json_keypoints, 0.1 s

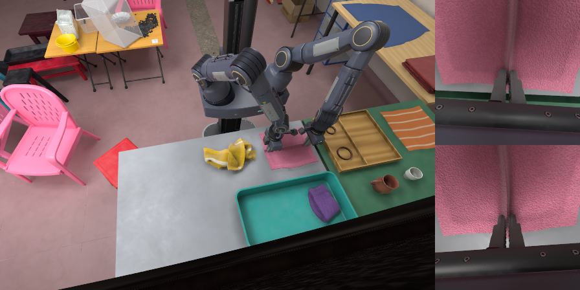R 372 56 16, 0 0 -100, 100 -3 0, 4. L 378 261 16, 0 0 -100, -100 3 0, 4. Base. Camera 839 -316 951, -50 11 -86, 20 98 1
{"right": {"points": [371.9, 56.0, 136.1, 360.1, 56.5, 16.1, 384.3, 55.8, 16.1]}, "left": {"points": [378.2, 261.3, 136.0, 366.1, 261.1, 16.0, 390.3, 260.5, 16.0]}, "base": [0.0, 0.0, 0.000]}

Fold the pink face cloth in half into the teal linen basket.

{"right": {"points": [375.8, 51.8, 169.9, 365.6, 52.0, 49.9, 385.6, 51.4, 49.9]}, "left": {"points": [382.8, 258.7, 170.2, 372.2, 258.6, 50.2, 392.2, 258.1, 50.1]}}
